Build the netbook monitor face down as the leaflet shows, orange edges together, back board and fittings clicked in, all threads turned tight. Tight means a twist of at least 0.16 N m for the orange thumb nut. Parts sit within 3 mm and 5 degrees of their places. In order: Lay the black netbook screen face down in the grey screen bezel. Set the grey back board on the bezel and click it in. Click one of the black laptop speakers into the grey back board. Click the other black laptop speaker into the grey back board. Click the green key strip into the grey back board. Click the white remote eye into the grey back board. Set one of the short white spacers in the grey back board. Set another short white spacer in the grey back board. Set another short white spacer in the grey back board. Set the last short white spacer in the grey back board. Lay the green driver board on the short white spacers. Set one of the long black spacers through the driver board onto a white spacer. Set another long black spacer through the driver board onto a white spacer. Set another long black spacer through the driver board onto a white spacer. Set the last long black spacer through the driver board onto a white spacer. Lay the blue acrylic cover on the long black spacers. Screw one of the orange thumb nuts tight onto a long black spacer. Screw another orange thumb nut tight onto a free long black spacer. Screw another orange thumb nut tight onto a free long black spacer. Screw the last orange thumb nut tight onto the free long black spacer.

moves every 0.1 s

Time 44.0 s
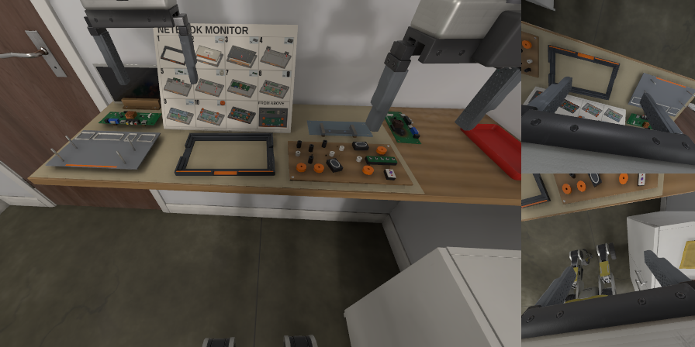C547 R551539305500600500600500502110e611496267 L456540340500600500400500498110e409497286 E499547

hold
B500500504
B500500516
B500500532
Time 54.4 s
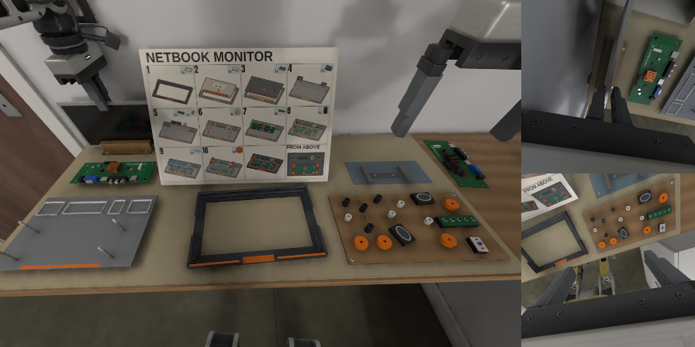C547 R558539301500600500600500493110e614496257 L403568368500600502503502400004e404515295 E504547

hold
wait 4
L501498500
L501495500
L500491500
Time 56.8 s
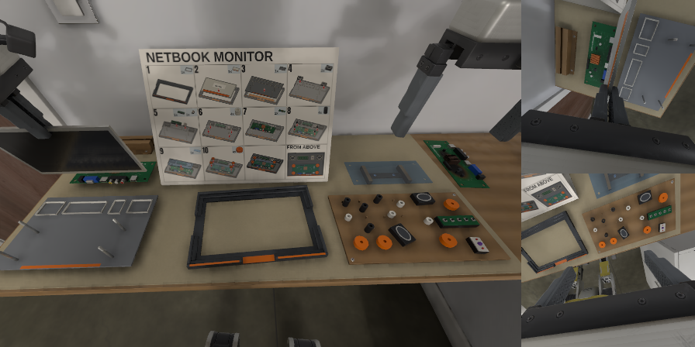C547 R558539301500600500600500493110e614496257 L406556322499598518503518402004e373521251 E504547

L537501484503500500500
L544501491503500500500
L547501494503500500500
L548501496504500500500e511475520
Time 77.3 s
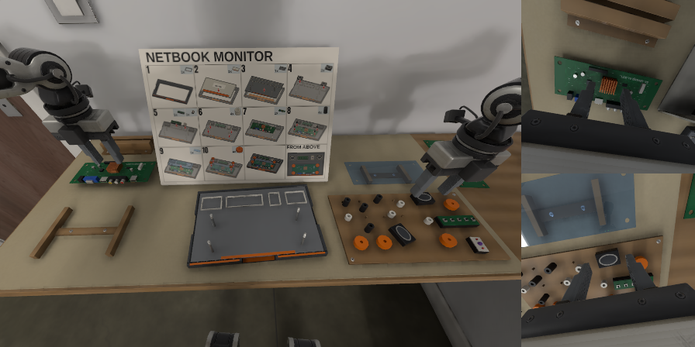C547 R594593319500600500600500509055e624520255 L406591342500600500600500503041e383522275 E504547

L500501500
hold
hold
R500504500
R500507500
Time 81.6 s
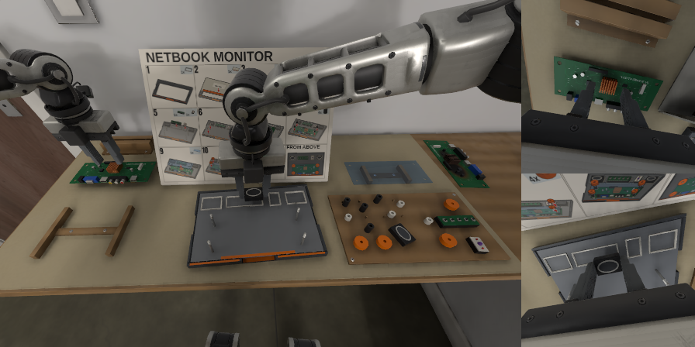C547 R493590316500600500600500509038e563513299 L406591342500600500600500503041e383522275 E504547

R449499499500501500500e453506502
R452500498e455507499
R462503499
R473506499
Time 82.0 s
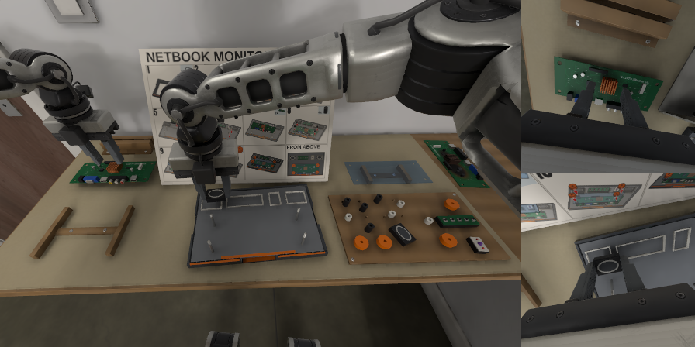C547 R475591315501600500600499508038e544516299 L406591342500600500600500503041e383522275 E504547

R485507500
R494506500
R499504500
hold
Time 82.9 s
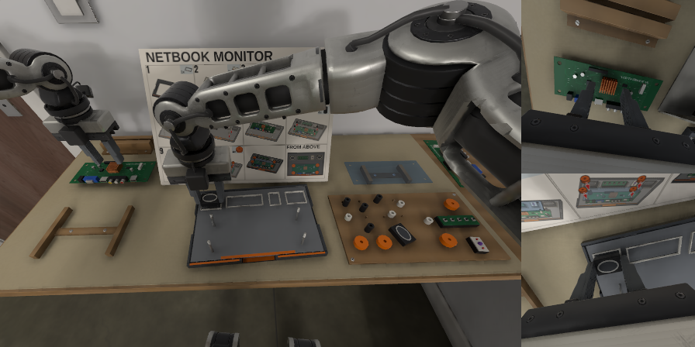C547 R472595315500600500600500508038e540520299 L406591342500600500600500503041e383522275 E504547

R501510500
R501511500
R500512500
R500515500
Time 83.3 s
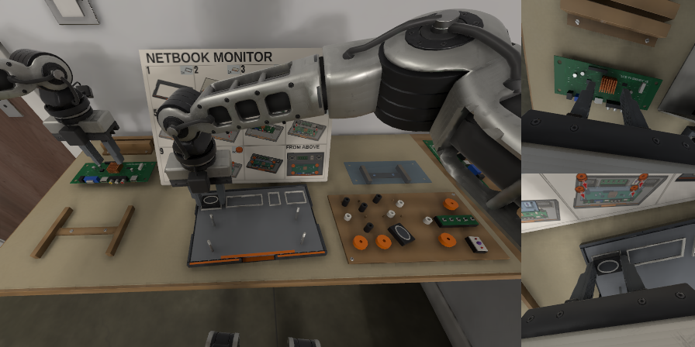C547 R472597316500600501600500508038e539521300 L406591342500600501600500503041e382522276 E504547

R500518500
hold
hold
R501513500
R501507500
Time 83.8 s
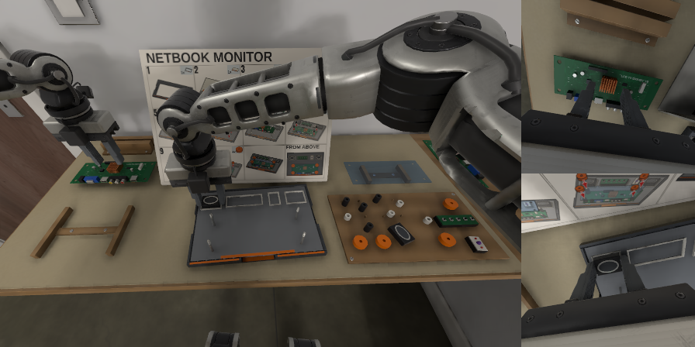C547 R472597316500600500600500508038e539521300 L406591342500600501600500503041e382522276 E504547

R501502500
R500498500
R500497500
hold
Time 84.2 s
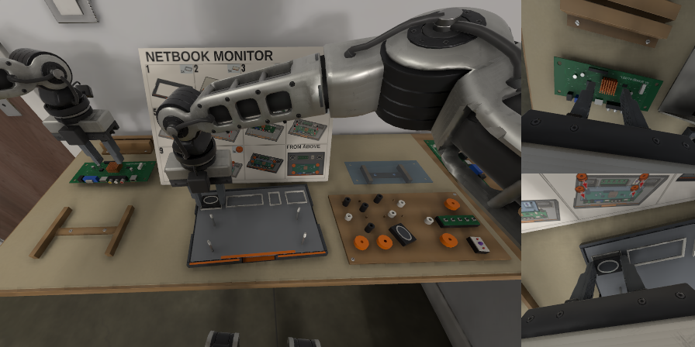C547 R472596315500600500600500508038e540521299 L406591342500600500600500503041e383522275 E504547

hold
hold
R501500500
R501501500
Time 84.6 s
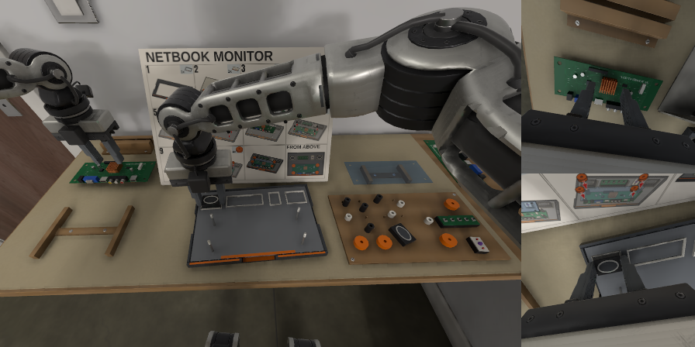C547 R473596316500600500600500508038e540521299 L406591342500600500600500503041e383522275 E504547

hold
R500500499500500500510
R500500499500500500508
hold
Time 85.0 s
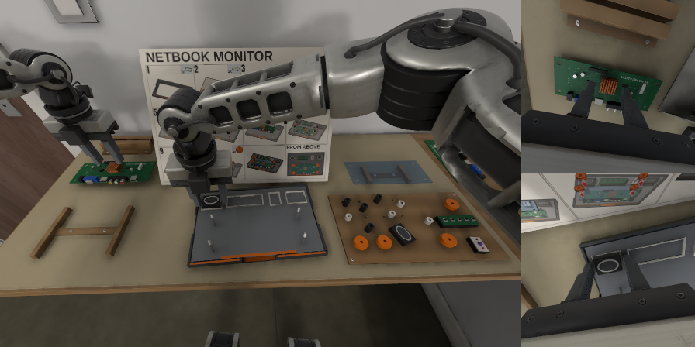C547 R473596315500600500600500508046e540521299 L406591342500600500600500503041e382522275 E504547

hold
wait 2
R500495500
R500489500
R504482499500501500500
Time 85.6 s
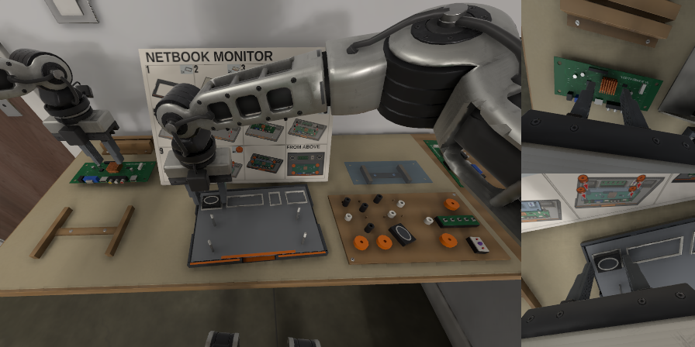C547 R473594315500600500600500508046e540520299 L406591342500600500600500503041e383522275 E504547

R510477498500503500500
R521480497500508500500
R533487494500513500500
R544493492499517500500e542481498
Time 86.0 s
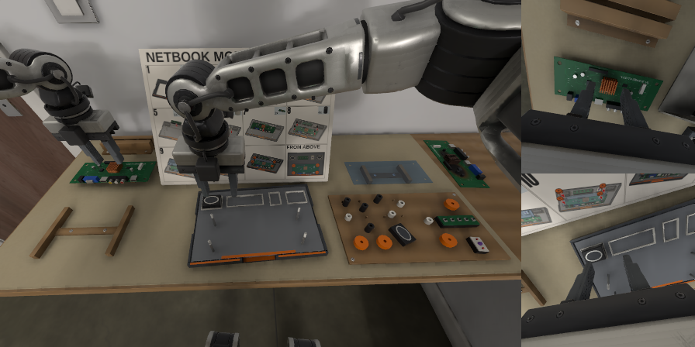C547 R481586314500600501600500497046e550513299 L406591342500600500600500503041e383522275 E504547

R550498491499519500500e545484496
R552500490500519500500
R553500490500519499500
R553500490499520499500
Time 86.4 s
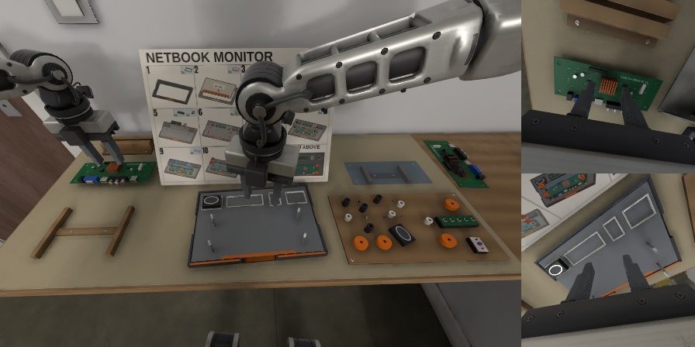C547 R503586310500600500595500469046e571507296 L406591342500600500600500503041e382522275 E504547

R553500490500520500503
R553500490500520500500e547493478
R553500490499520500500e546494474
R553500490499520499500
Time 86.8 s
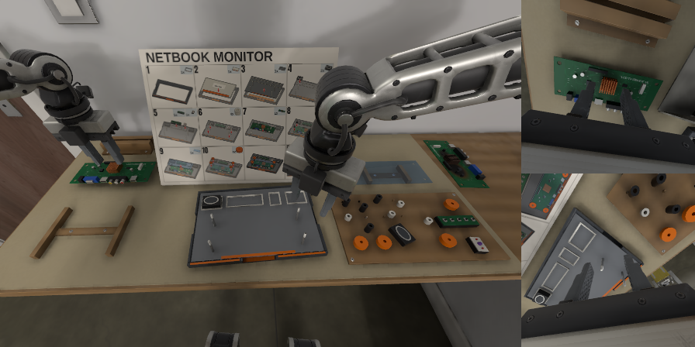C547 R527586305499600500581501442049e592505287 L406591342500600500600500503041e383522275 E504547

R552500490500519499500
R552501490500519499500
R553501491500520500500
R553500491500520500500
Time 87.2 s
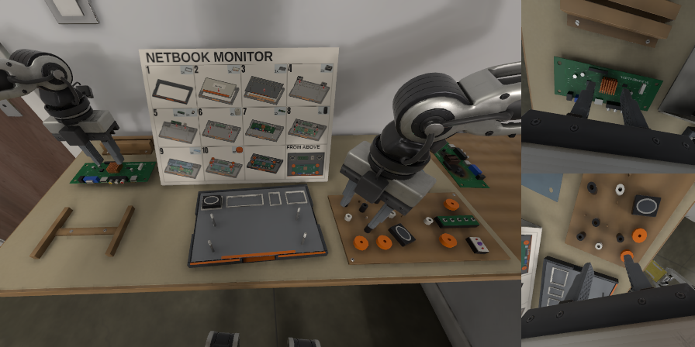C547 R549586301499600501561501420049e611508271 L406591342500600500600500503041e383522275 E504547

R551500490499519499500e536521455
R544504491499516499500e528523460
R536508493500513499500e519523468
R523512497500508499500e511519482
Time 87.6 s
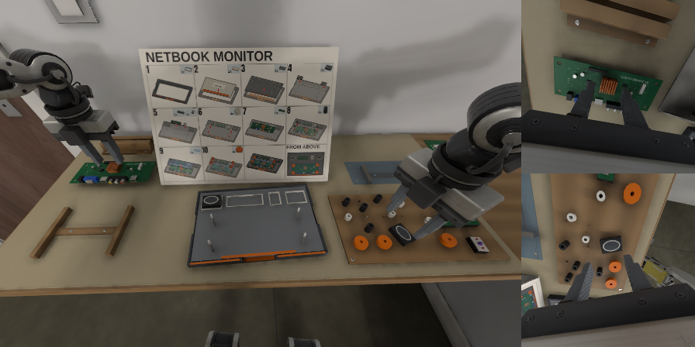C547 R568587297500600500539500408049e624517253 L406591342500600500600500503041e382522275 E504547

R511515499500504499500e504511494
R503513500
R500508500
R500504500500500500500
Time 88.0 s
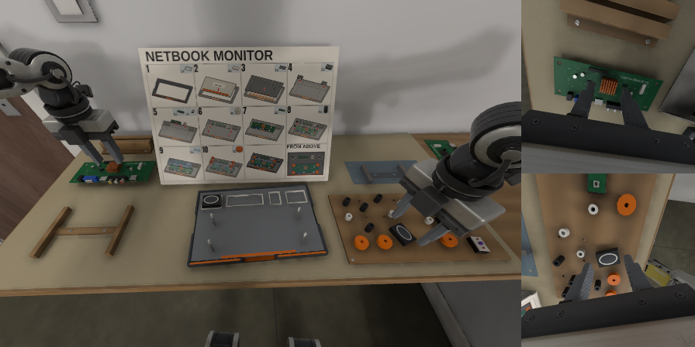C547 R571592297500600500536500407049e625520252 L406591342500600500600500503041e383522275 E504547

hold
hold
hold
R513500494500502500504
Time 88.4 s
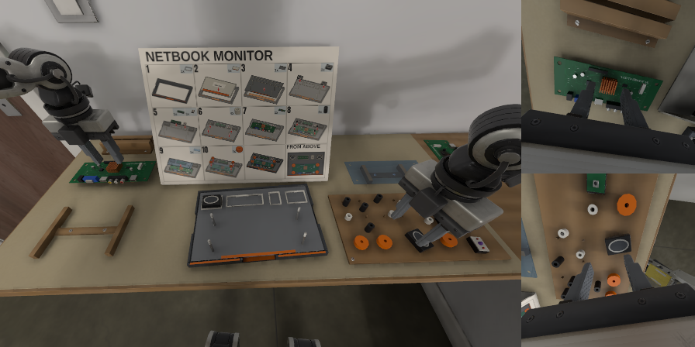C547 R571593297500600500536500407049e625520252 L406591342500600500600500503041e382522275 E504547

R524500489500503500500
R518500490
R506500497500501500500
hold
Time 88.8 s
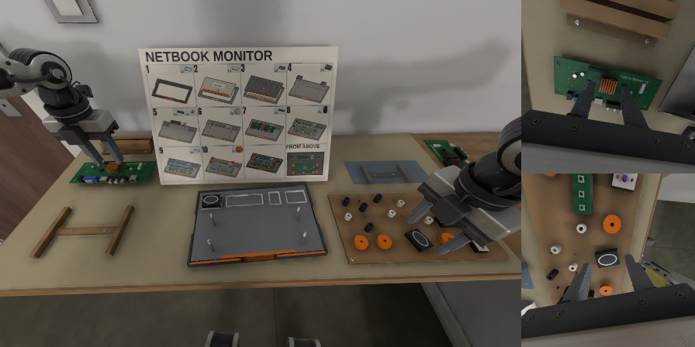C547 R578593293500600500533500406053e628524243 L406590342500600500600500503041e382522275 E504547

hold
hold
hold
R500503500
R501506500
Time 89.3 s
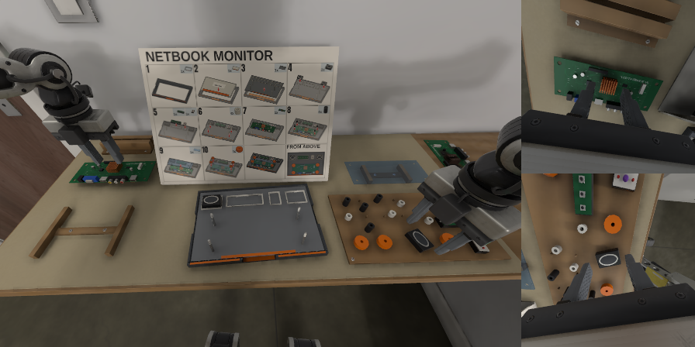C547 R578593293500600500533500405053e628523243 L406591342500600500600500503041e383522275 E504547

R501509500
R500511500
R500510500
R500507500
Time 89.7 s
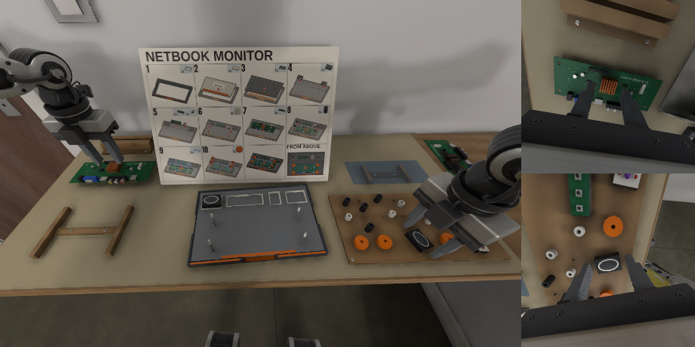C547 R578597293500600500533500405053e628524244 L406591342500600500600500503041e382522275 E504547

hold
hold
R500500500500500500473
hold
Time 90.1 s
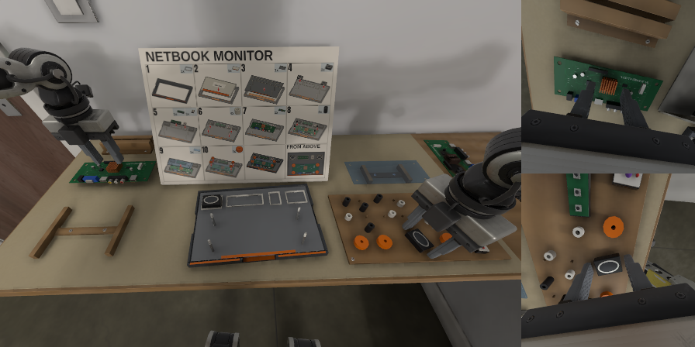C547 R578598293500600500533500405039e628524244 L406591342500600500600500503041e382522275 E504547

hold
hold
R500500499500500500490
hold
R500500500
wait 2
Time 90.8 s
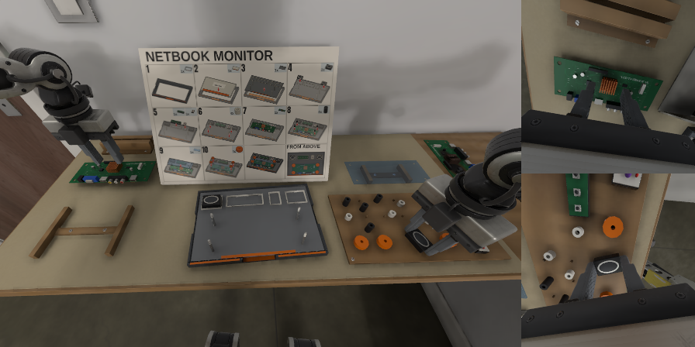C547 R578598293500600500533500405038e628525244 L406591342500600500600500503041e382522275 E504547

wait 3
R500497500
R498493500
R493488503500496500500
R485486507500490500500
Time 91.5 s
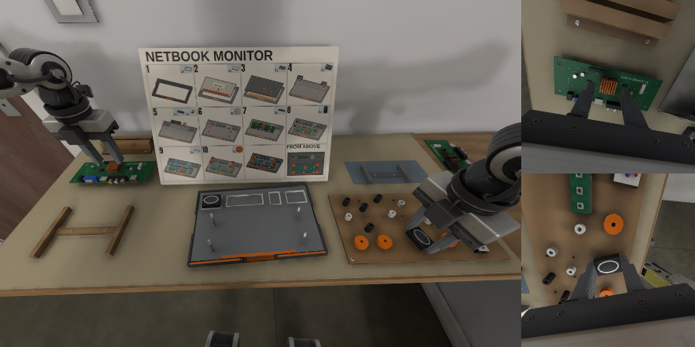C547 R577595294500600500535500406038e627524245 L406590342500600500600500503041e382522275 E504547

R474488512500483500500
R464492517500476500500
R456495520500471500500
R453497521500470501500
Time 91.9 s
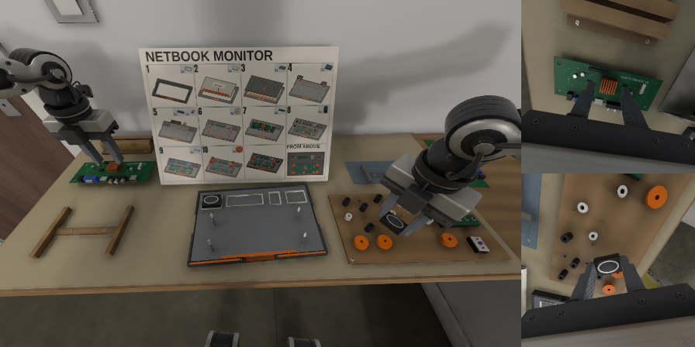C547 R563591301501600500564500423038e620518262 L406591342500600500600500503041e382522275 E504547

R452498521500469501500
R452498521500469501500
R453497521500469500500
R453497521501469500500
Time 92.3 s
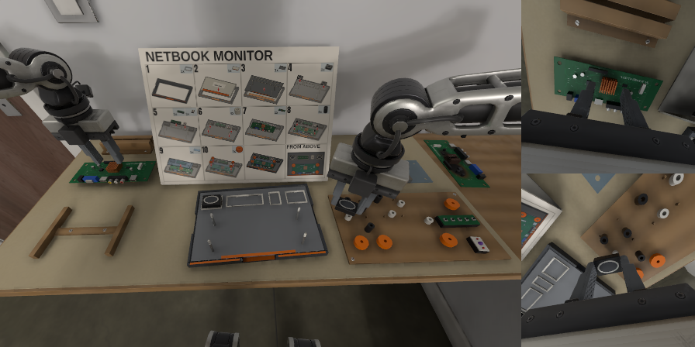C547 R542590310500600499592500460038e605515281 L406591342500600500600500503041e383522275 E504547

R454498521501470500500
R457499520500472501500
R465502516500477501500
R476506511500483500500
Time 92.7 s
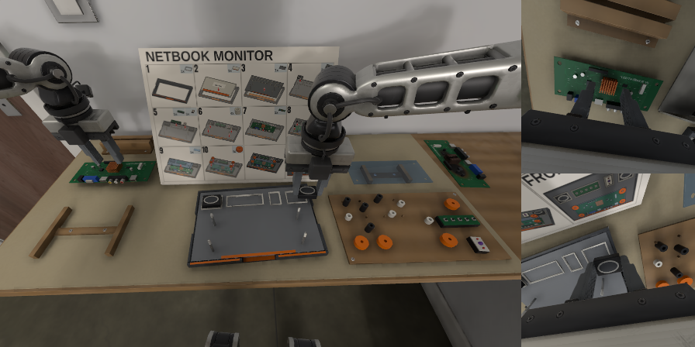C547 R524590318500600500600500500038e589517292 L406591342500600500600500503041e383522275 E504547

R487507506501491500500
R495506502
hold
hold
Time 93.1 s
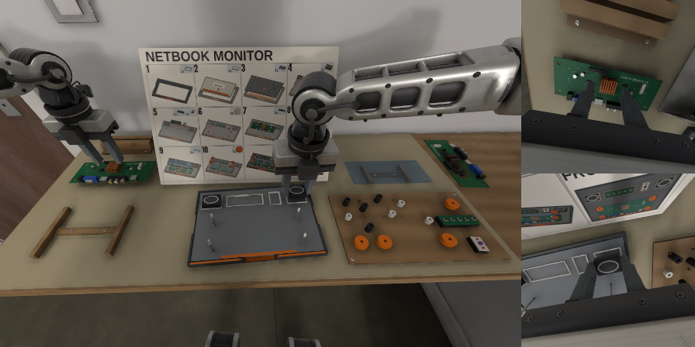C547 R520592320500600500600500508038e585518294 L406590342500600500600500503041e382522275 E504547

hold
R501503501
R501507501500499500500
R501510501e499501501
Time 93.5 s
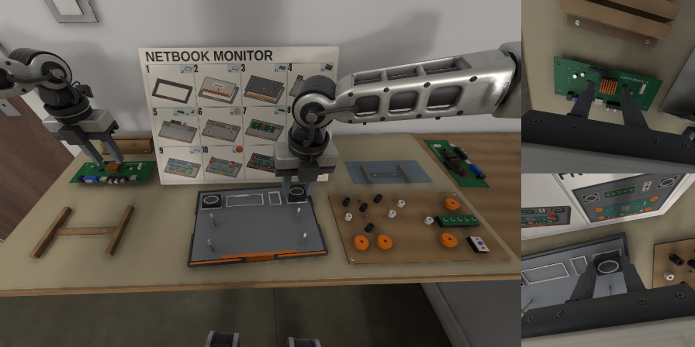C547 R520595320500600500600500509038e585519294 L406591342500600500600500503041e382522275 E504547

R501510500
R501511500
R501512500
R501516500
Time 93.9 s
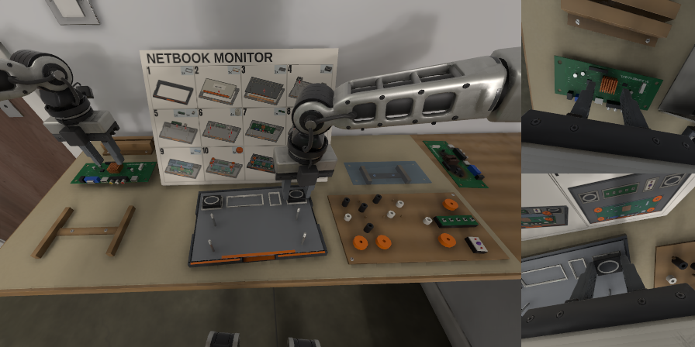C547 R520597320500600501600500509038e585520295 L406591342500600501600500503041e383522276 E504547

R501518500
R501518500
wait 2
R501513500
R501508500
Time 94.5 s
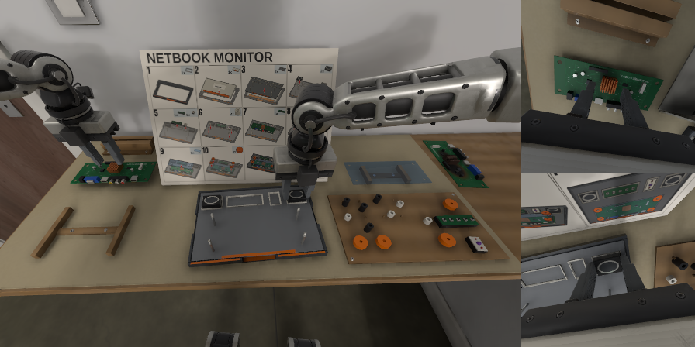C547 R520597320500600501600500509038e585520295 L406591342500600500600500503041e383522276 E504547

R501503500
R501498500
R500497500
R500497500
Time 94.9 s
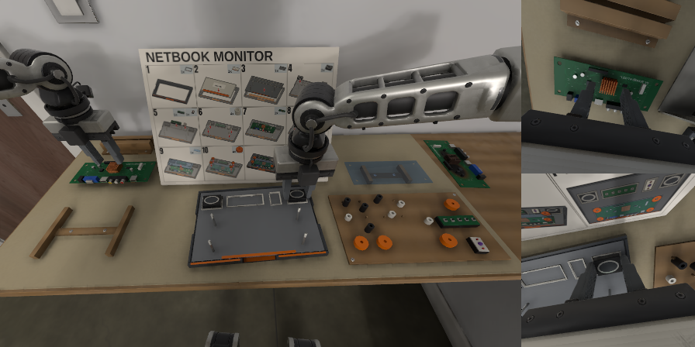C547 R521596320500600501600500509038e585520295 L406591342500600500600500503041e382522275 E504547

hold
hold
R500500500
R500501500
R500501500
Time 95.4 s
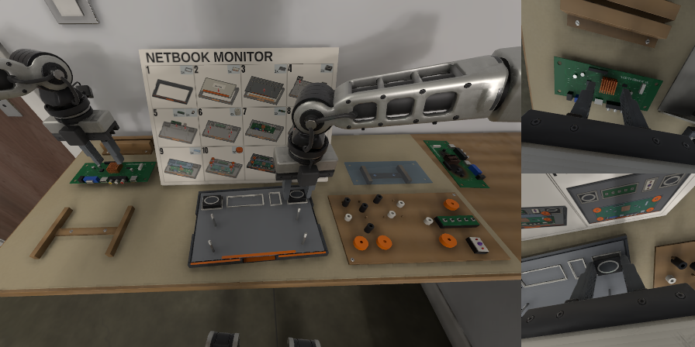C547 R521597320500600501600500509038e585520295 L406591342500600500600500503041e382522275 E504547

R500500500500500500510
R500500500500500500508
hold
hold
